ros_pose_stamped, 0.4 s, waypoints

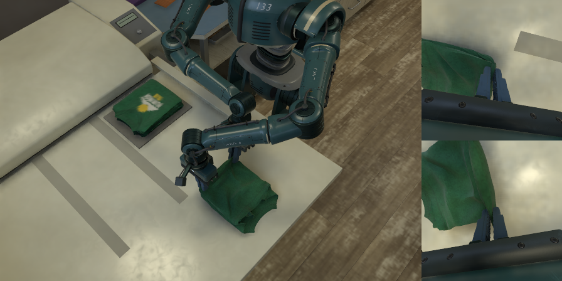R 400 201 966, 25 7 -96, -1 -100 -8, 7. L 538 202 965, -1 8 -100, 1 -100 -8, 7. Base. Camera 927 696 2040, -39 -45 -80, -71 70 -5
right_pose: {position: {x: 0.3997, y: 0.2010, z: 0.9655}, orientation: {x: -0.991, y: 0.008, z: -0.128, w: 0.038}}
right_gripper: {position: 0.0073}
left_pose: {position: {x: 0.5382, y: 0.2022, z: 0.9654}, orientation: {x: -0.999, y: -0.005, z: 0.005, w: 0.041}}
left_gripper: {position: 0.0068}
base: {forward: 0.0000, left: 0.0000, turn_left: 0.000}

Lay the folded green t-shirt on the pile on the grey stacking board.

right_pose: {position: {x: 0.4027, y: 0.1786, z: 1.1171}, orientation: {x: -0.992, y: 0.006, z: -0.127, w: 0.008}}
right_gripper: {position: 0.0050}
left_pose: {position: {x: 0.5389, y: 0.1796, z: 1.1173}, orientation: {x: -1.000, y: 0.000, z: 0.007, w: 0.013}}
left_gripper: {position: 0.0046}
